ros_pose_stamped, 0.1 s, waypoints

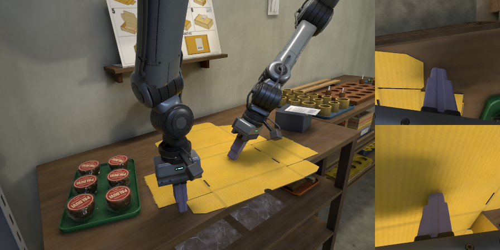R 328 140 19, 36 30 -89, 0 95 32, 0. L 308 417 26, -3 1 -100, 59 81 -1, 0. Base. Camera 2 729 390, 61 -70 -36, -77 -63 -7
right_pose: {position: {x: 0.3282, y: 0.1397, z: 0.0187}, orientation: {x: 0.031, y: 0.971, z: 0.158, w: 0.179}}
right_gripper: {position: 0.0000}
left_pose: {position: {x: 0.3077, y: 0.4168, z: 0.0259}, orientation: {x: -0.308, y: -0.951, z: 0.000, w: 0.016}}
left_gripper: {position: 0.0000}
base: {forward: 0.0000, left: 0.0000, turn_left: 0.000}

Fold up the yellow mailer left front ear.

right_pose: {position: {x: 0.3277, y: 0.1406, z: 0.0106}, orientation: {x: 0.035, y: 0.972, z: 0.156, w: 0.172}}
left_pose: {position: {x: 0.3071, y: 0.4184, z: 0.0263}, orientation: {x: -0.308, y: -0.951, z: -0.001, w: 0.012}}
base: {forward: 0.0004, left: -0.0001, turn_left: 0.000}
